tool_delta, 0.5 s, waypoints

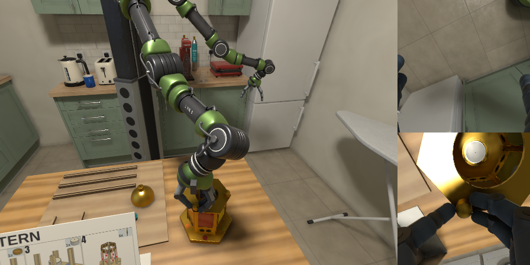R -5 463 338, 1 100 1, 100 -1 -8, 16, tips 0 -18 145, 12 15 145, -12 15 145. L 396 531 1304, 0 100 0, -95 0 31, 126, tips 0 75 145, 12 -74 147, -12 -74 147. Base. Camera 1484, 1 54 84, 100 -1 0

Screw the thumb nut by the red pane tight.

R500499498501501350505t500499501i500504502m500503501 L499500500 B500500500
